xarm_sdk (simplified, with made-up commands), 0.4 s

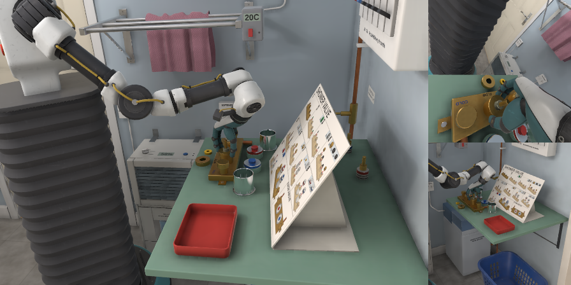R 461 -344 63, 1 0 -100, -23 97 0, 45, tips 16 16 124, 24 76 126, 7 77 125, -11 43 56, -22 42 51. Base. Camera 28 -1309 592, 34 84 -43, 91 -41 -7
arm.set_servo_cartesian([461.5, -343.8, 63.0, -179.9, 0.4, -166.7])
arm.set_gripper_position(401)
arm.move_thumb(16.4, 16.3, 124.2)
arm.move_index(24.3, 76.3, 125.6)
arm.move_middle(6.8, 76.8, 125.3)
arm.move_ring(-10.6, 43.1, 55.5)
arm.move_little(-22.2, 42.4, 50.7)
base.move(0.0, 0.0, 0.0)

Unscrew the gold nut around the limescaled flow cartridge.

arm.set_servo_cartesian([463.2, -343.2, 62.5, -179.8, 0.1, -197.6])
arm.set_gripper_position(477)
arm.move_thumb(16.4, 12.3, 124.2)
arm.move_index(24.4, 81.3, 125.0)
arm.move_middle(6.7, 82.2, 125.4)
arm.move_ring(-10.8, 43.3, 55.2)
arm.move_little(-21.6, 41.5, 51.5)
base.move(-0.1, 0.0, 0.0)
